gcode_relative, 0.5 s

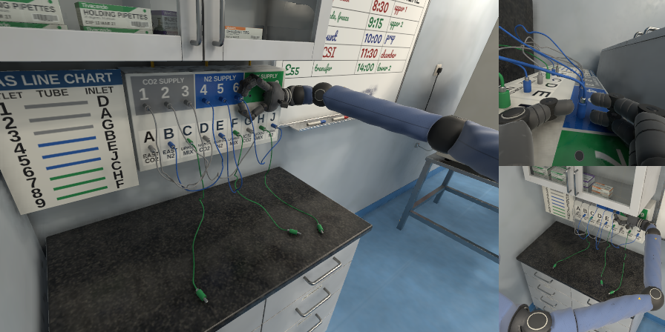R 1013 -293 429, 25 97 1, -8 1 100, 24, tips 0 -24 159, 15 22 160, -15 24 160. Base. Camera 366 320 644, 60 -64 -47, -70 -71 7

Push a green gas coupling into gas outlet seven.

G91 G1 X-84.0 Y-17.6 Z-7.9 A-0.9 B-0.9 C0.2 S22.4
M100 (thumb) 0.0 1.0 -0.3
M100 (middle) 0.0 -2.3 0.1
